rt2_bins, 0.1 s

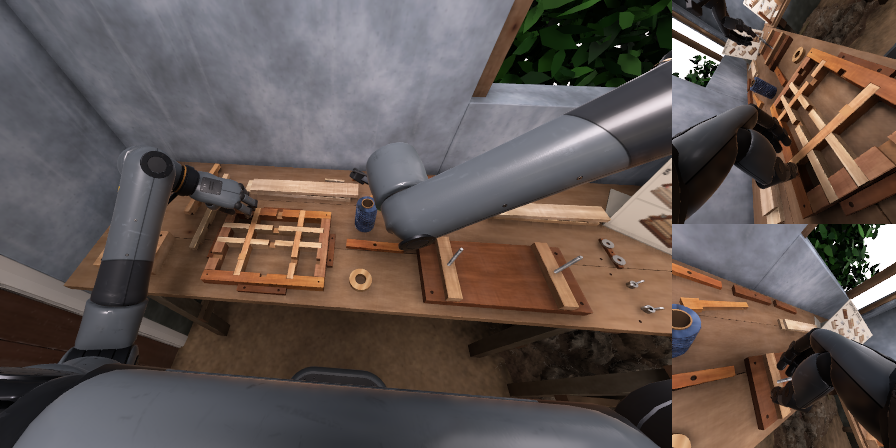R 424 -153 162, -15 -13 -98, 65 -76 1, 26, tips 17 26 123, 25 68 124, 6 68 125, -13 40 67. L 503 284 89, 32 0 -95, -3 100 -1, 26, tips 17 -26 123, 25 -68 125, 6 -68 124, -13 -40 66. Base. Head 4 54. Camera 124 5 582, 59 4 -81, 7 -100 0

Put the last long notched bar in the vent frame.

0 128 128 128 128 128 128 186 128 128 128 128 128 128 128 128 128 128 128 128 138 146 128 128 117 130 186 128 128 128 128 128 128 128 128 128 128 128 128 128 128 128 128 128
